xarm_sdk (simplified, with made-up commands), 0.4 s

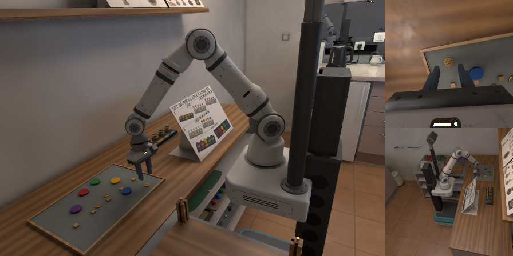R 476 283 64, -1 0 -100, 11 99 0, 39. Base. Camera -135 900 625, 47 -79 -40, -87 -48 -8
arm.set_servo_cartesian([476.2, 282.6, 64.4, -179.9, -0.4, 173.6])
arm.set_gripper_position(303)
base.move(0.0, 0.0, 0.0)

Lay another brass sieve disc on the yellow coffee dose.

arm.set_servo_cartesian([477.2, 282.1, 32.9, -180.0, -0.5, 173.6])
